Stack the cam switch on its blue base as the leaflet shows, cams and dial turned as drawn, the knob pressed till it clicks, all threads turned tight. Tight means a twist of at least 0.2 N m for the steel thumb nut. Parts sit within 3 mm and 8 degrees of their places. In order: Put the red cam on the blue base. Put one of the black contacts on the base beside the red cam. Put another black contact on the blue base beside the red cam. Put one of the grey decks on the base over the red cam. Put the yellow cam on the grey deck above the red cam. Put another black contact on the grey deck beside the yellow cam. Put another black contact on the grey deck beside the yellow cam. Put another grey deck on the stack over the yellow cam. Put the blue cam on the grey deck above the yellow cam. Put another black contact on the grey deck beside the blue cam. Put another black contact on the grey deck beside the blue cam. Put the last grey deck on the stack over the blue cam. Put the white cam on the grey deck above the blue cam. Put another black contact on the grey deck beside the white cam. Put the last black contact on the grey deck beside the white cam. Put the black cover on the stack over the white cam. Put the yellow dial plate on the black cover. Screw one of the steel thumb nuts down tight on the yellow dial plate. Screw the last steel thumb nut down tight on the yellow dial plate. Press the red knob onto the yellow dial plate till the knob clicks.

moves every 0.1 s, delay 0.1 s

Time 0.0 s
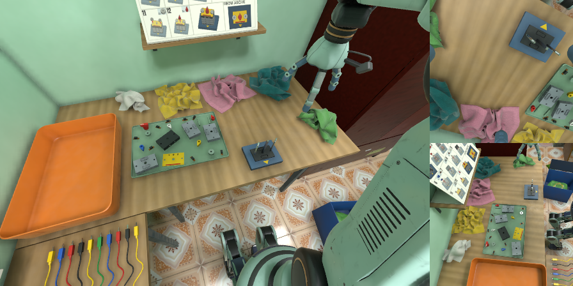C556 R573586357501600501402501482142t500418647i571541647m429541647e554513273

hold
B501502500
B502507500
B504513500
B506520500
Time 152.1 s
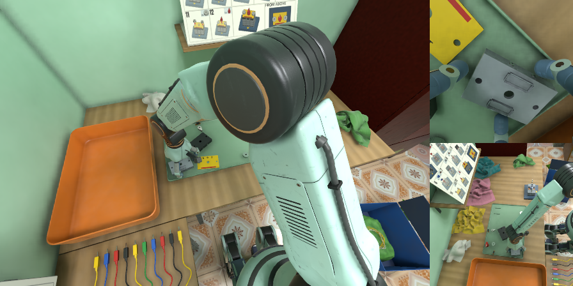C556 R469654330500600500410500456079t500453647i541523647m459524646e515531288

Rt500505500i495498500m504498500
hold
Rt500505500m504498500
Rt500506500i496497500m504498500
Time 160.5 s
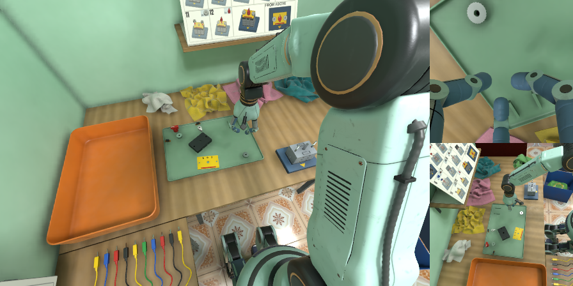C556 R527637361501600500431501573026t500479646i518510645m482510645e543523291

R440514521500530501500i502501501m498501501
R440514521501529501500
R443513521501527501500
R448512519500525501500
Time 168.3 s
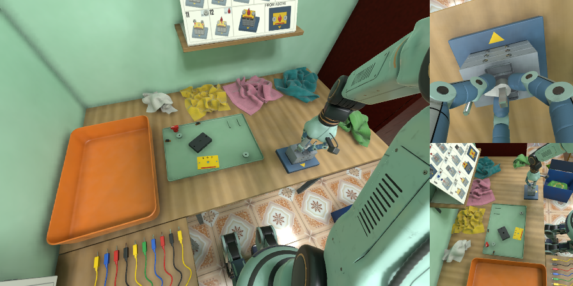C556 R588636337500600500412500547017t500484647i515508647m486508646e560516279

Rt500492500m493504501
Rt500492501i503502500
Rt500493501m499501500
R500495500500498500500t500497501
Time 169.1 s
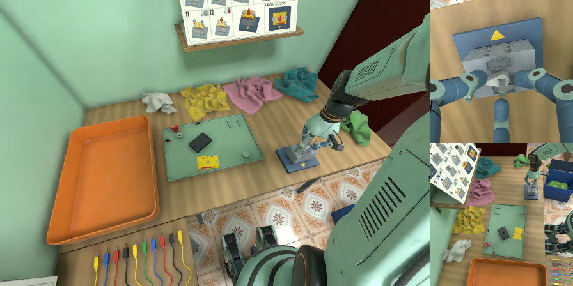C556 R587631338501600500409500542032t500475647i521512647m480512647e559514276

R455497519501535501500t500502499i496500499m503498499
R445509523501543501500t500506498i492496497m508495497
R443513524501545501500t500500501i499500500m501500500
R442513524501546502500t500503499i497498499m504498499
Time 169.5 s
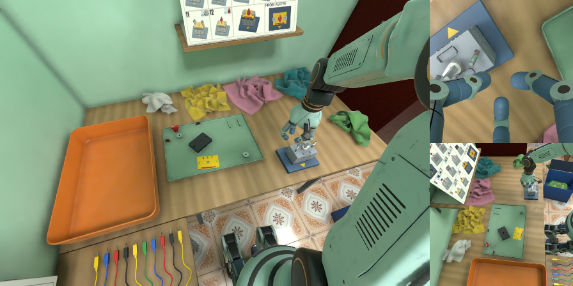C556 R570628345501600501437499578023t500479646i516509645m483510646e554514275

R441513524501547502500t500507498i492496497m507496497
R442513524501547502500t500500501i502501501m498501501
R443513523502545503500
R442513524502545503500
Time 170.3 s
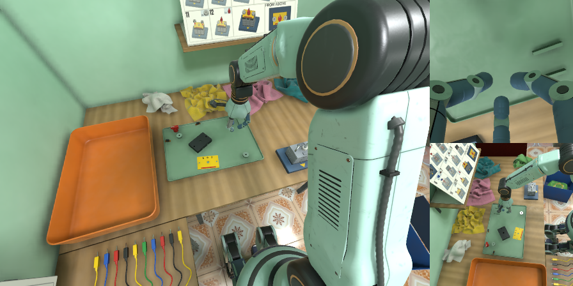C556 R519638366499600505565497576023t500481647i517510646m483510646e539527294

R442513524502545504500
R446513522501542503500
R452512520501538503500
R462509516501530503500
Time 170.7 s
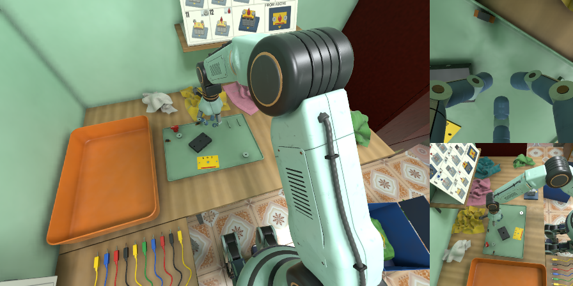C556 R494643376498600506598500518023t500481647i517510646m483510646e527539303

R473506511501522503500
R484504507501513502500
R494502503501505501500
hold
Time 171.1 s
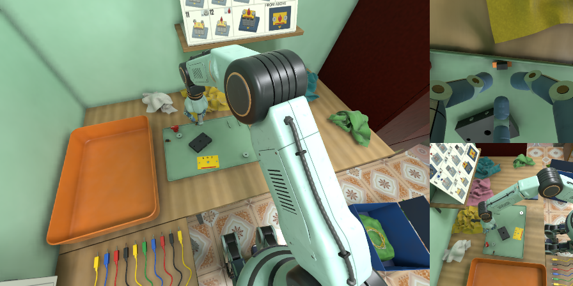C556 R481646381498600508599504483023t500481647i517510646m483510646e520547307

hold
R502509500500500500500
R503516501500501500500
R502518501
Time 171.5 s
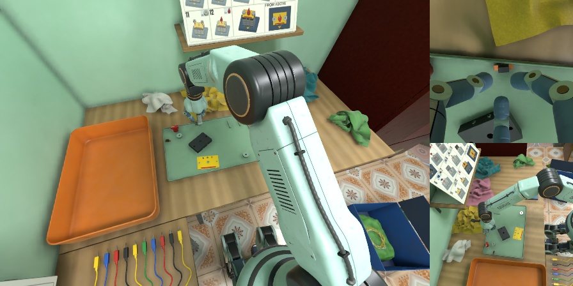C556 R481648382497600508598504482023t500481647i517510646m483510646e520548308

R501515500
R501508500
hold
R500500500
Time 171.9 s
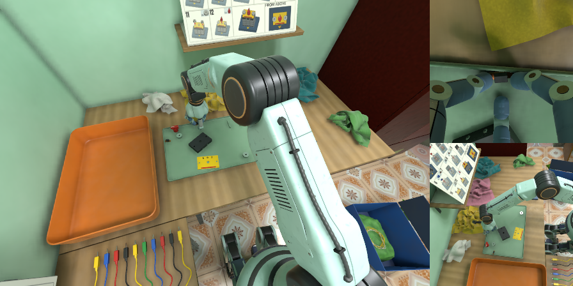C556 R482654382497600508598504481023t500481647i517510646m483510646e520550309

Rt500505500i497498500m504498500
hold
Rt500505500i496498500m504498500
Rt500501500i496498500m504497500
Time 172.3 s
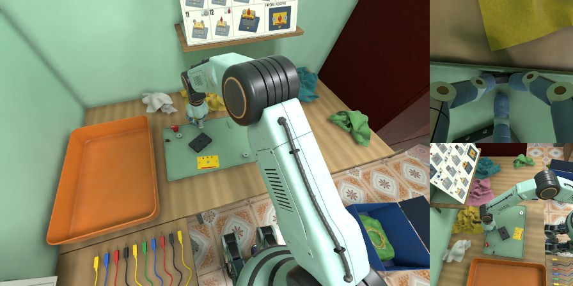C556 R482654382497600508598504481017t500484647i515509646m486508646e520550309

Rt500499500i501500500m504497500
Rm504497500
Rm504498500
Rm505498500
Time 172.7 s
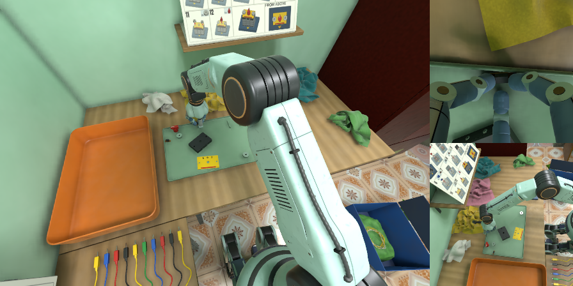C556 R482654382497600508598504481014t500484647i515509646m490505647e520550309

Rm505498500
Rt500501500m503498500
Rt500503499i498498499m501499498
hold
Rt500503499i497498499m500500499
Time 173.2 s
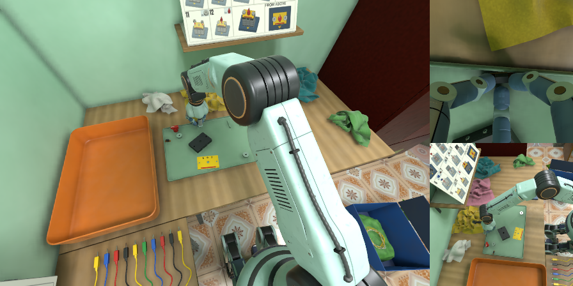C556 R482654382497600508598504481009t500485647i515509646m495503646e520550309

hold
hold
R500491500i497497499m501499500
R502482499t500503499
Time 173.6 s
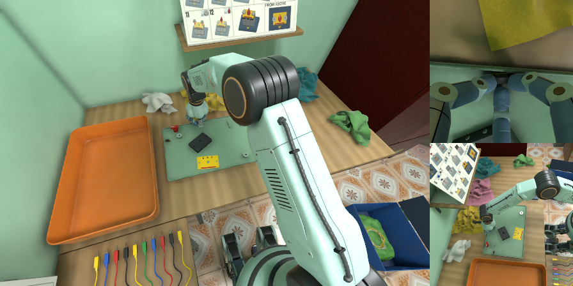C556 R482654382497600508598504481008t500485647i514509646m495503645e520550309

R509477495
R520476489500501500500
R535479481501501500500
R547482475m501500500
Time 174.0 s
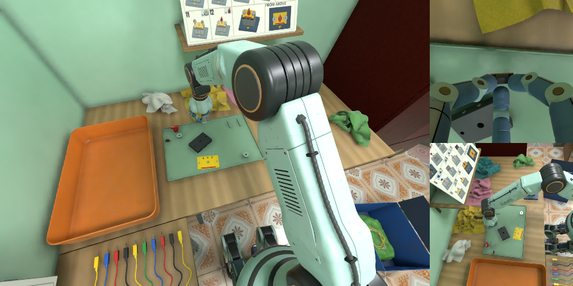C556 R488644378497600509598505481007t500486647i514509646m496502645e523543305

R554483471501501500500
R555484470502501501500
R554484471
R554484471501501500500
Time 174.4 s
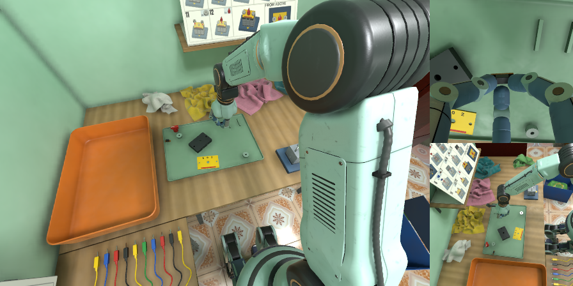C556 R511637366496599513598507480007t500486647i514509646m497502645e536526293

R555484470501501499500
R555484470501501499500
R555484471501501500500
R555484471501501500500
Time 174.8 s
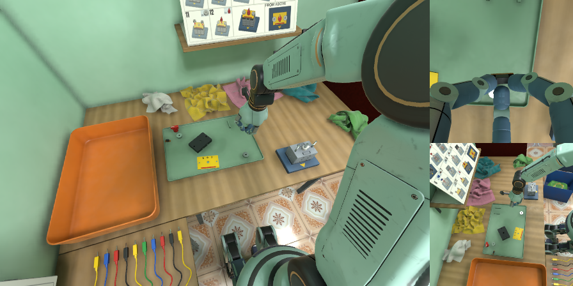C556 R536629353496599515597507479007t500486647i514509646m497502645e546515278

R554484471501501500500
R555484471501501500500
R556484471501501499500
R554485472501501499500
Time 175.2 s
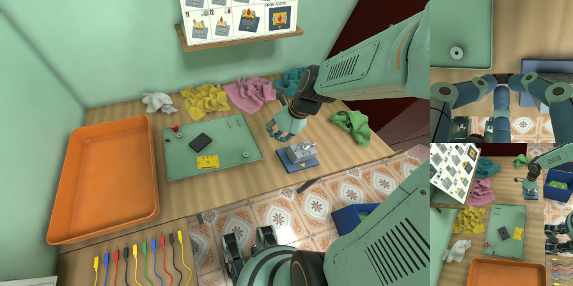C556 R560622340495598518597509478007t500486647i514509646m497502645e551509262

R556490471501501500500
R554499473501500500500
R546513478501500499500
R535524485501501499500
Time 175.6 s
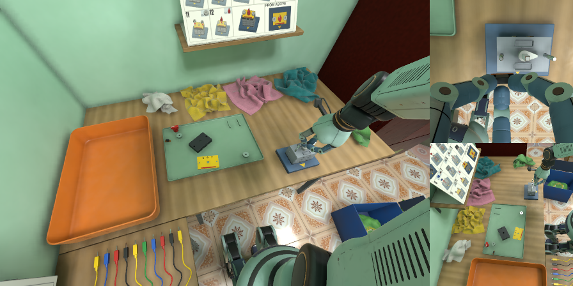C556 R583620327495598521597510477007t500486647i514509646m497502645e550507254

R520527495
R508523503i498496498
R501514504
hold
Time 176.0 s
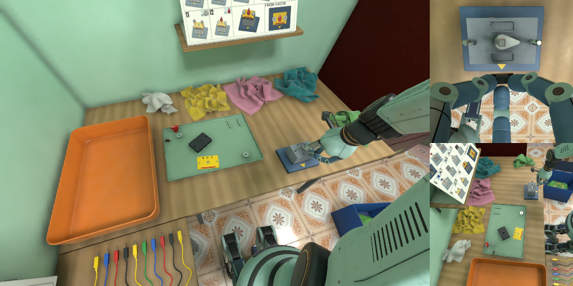C556 R590631325495598521597510477007t500486647i514509646m497502645e555509262

hold
hold
R499502505498501500500
R498504510496502499500
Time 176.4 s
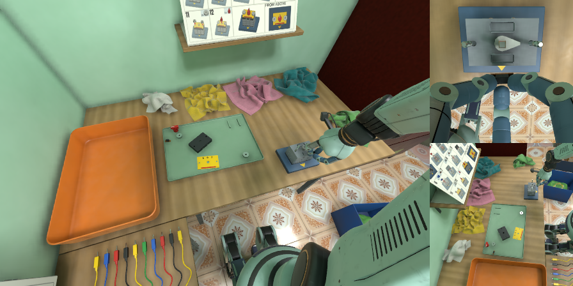C556 R590631326496598521597509476007t500486647i514509646m497502645e556510263

R498506511495502499500
R497506510495502499500
R498506505
R499506502499500500500
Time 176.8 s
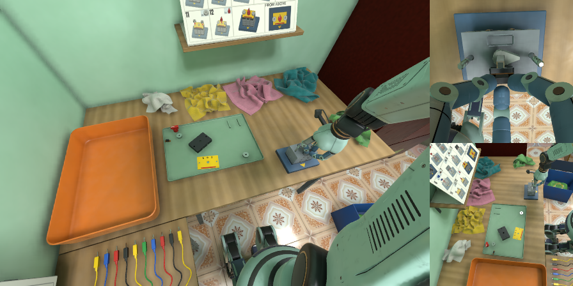C556 R589634330497599514596506473007t500486647i514508646m497502645e558511268

R500506500
R500505500
R500503500
hold
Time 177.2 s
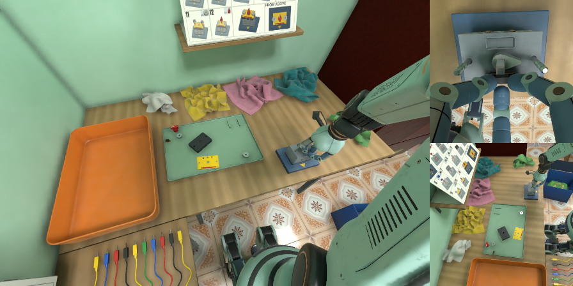C556 R589636330497599513596506473007t500486647i514508646m497502645e559512270

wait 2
Rt500502499i499498499
Rt500501500i500499500
Rt500498500i501501500m499501500
Rt500496500i503502500m496502500
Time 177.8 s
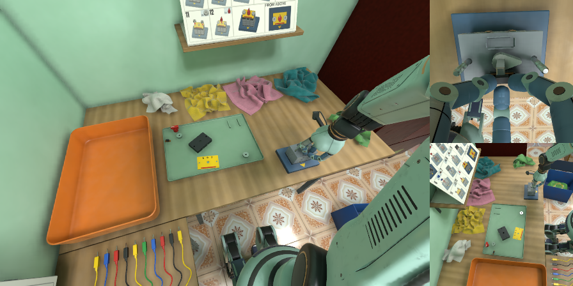C556 R589636330497599513596506473007t500486647i514509646m497502645e559512270

Rt500493500i506503500m491505501
Rm488507501
Rt500498500i502500500m489506501
Ri499499501
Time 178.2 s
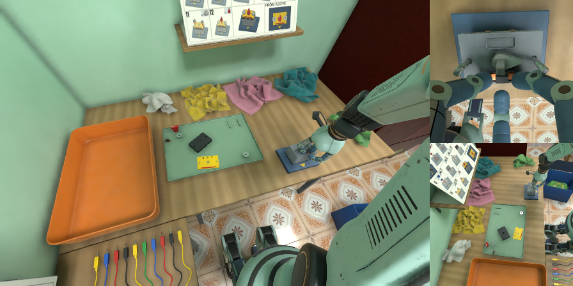C556 R589636330497599513596506473021t500479647i519511646m489507646e559512270

R500497499i498499500
R501488496
R502480492
R503478490
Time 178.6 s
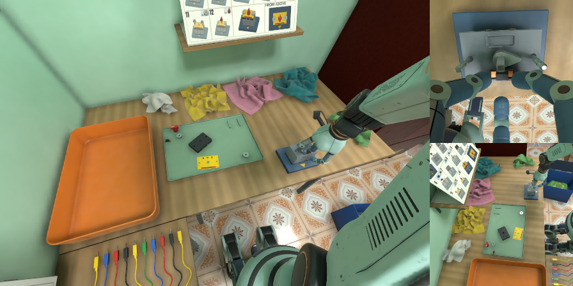C556 R589634329497599513596506473025t500479647i518511647m482510646e558511268

R503481491
R502489495
hold
R500500500
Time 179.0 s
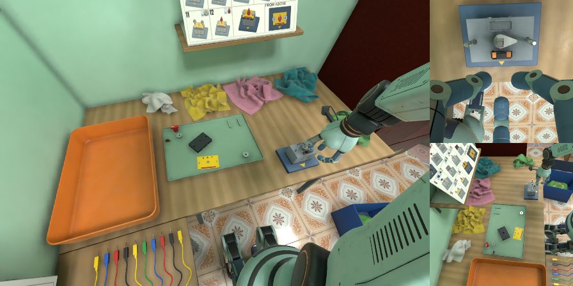C556 R590626326497599514596507473025t500479647i518511646m482510646e555509262

hold
R497498500500499500500
R490493502499494499500
R479488505499487498500
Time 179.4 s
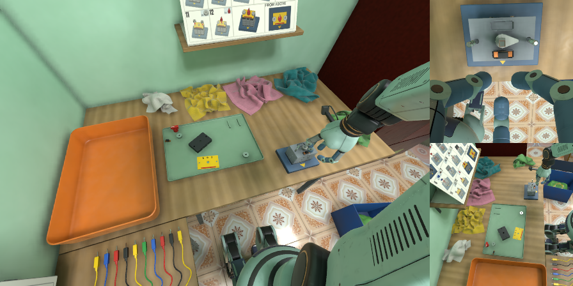C556 R589625326497599513597506475025t500479647i518511646m482510646e554509261

R465485508498480498500
R453485510498473498500
R443493512497467497500
R438502512497463497500
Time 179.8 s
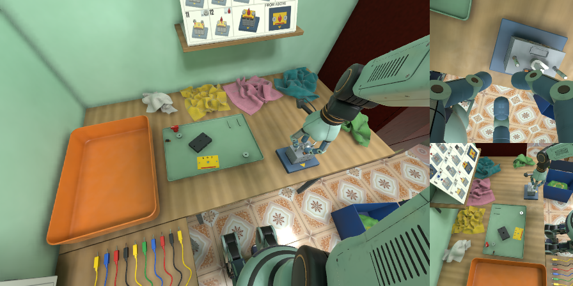C556 R572619330498600509600501509025t500479647i518511646m482510646e551508257

R437509513496462498500
R437513514496463499500
R437515513496463500500
R437515513496463501500
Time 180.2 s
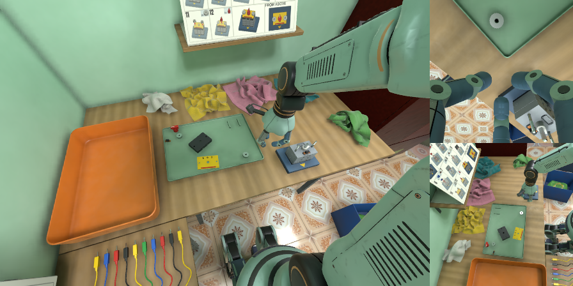C556 R545624335499600502579499561025t500479647i518511646m482510646e550509262

R436515513496462502500
R436515513496463502500
R436515513496463503500
R437515513496463503500
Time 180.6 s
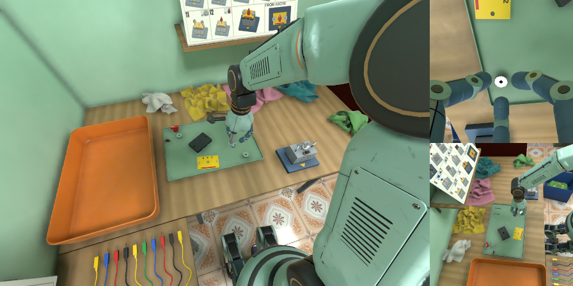C556 R517630341500600495534504594025t500479647i518511646m482510646e543515276

R437515513496463504500
R436515514496462505500
R436515514496462505500
R436516513496463505500
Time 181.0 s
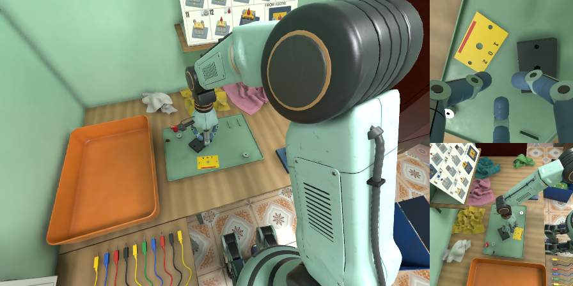C556 R489636347500599489478511597025t500479647i518511646m482510646e529526290

R436516513496464506500
R438515513496464507500
R445514512496468507500
R451512510497472506500
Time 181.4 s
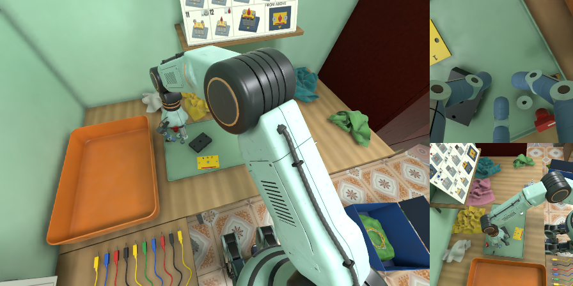C556 R462642352501598482430513570025t500479647i518511646m482510646e513543300

R464509507498479505500
R478506504499487504500
R490503502499494502500
hold
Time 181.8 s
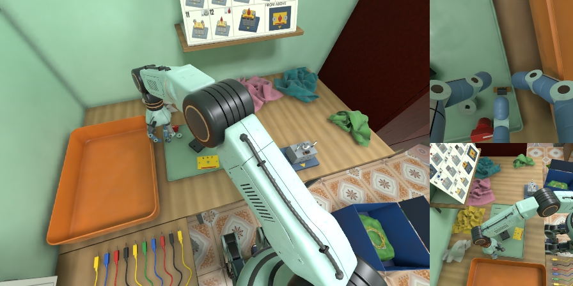C556 R448645355501598479413511548025t500479647i518511646m482510646e502559304

hold
hold
R499507501
R498514501
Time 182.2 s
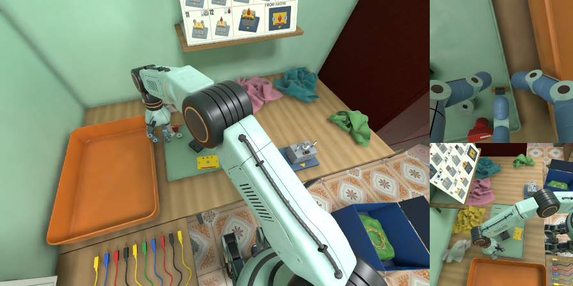C556 R448645355501598479413511547025t500479647i518511646m482510646e502560305

R498515501
R499512500
R500507500
hold
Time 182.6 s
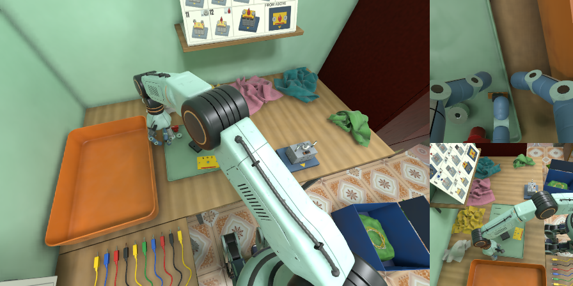C556 R447651355500598479413511547024t500479647i518510646m483510646e501563306

R504501499
R508501497m497502502
R511501497
R511500497m496501502
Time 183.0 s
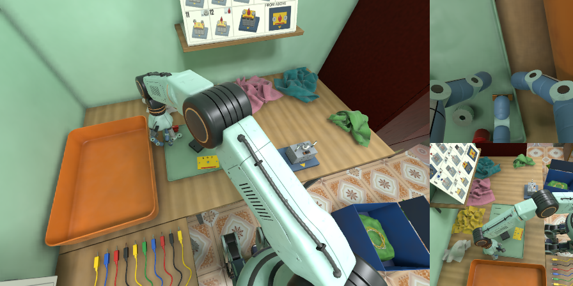C556 R449651354500598479413510547023t500479647i518510646m485510645e502561306

R510501498m495501502
R509501498500500500500
R506501498m495501502
R502500499
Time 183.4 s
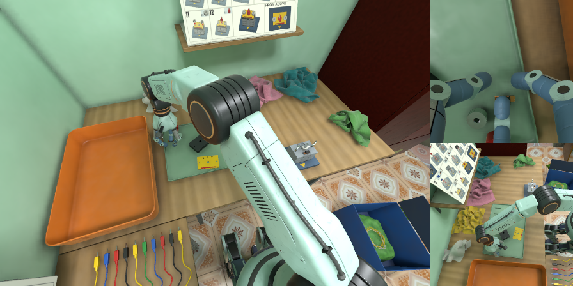C556 R454651353500598480413510548024t500479647i518510646m483511646e505557305

R500494502502500500500m495501502
R499489506505500500500
R499489510509499500500m499500500
R499493513512499500500m502499499
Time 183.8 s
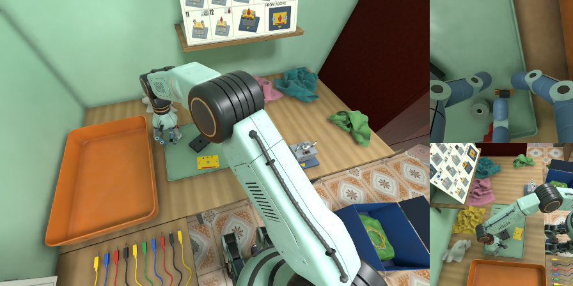C556 R454648355500599485413507548027t500479647i518510646m479511648e505554304

R498496513511499500500m503499499
R498498510509499500500
R499499505
R500499501502500500500
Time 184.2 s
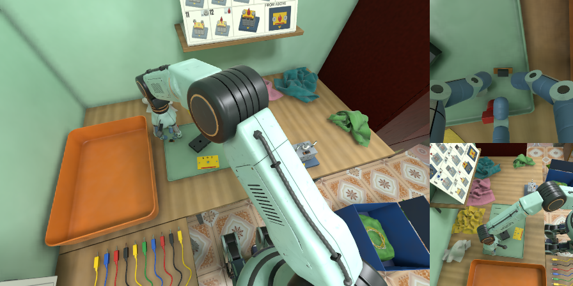C556 R453647360500600499412501547025t500479647i517510646m481510647e506550301

hold
hold
R499508502
R498516504
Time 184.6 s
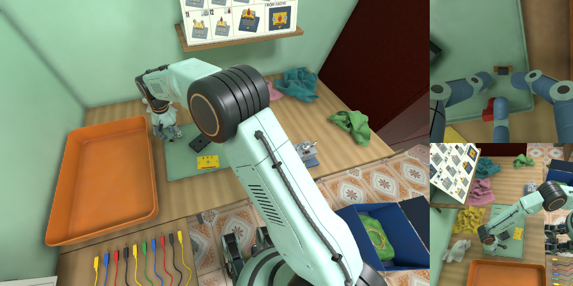C556 R453647361500600500412500547025t500479647i517510646m482510647e506550301

R498518503500501500500
R500514501
R501508500
hold
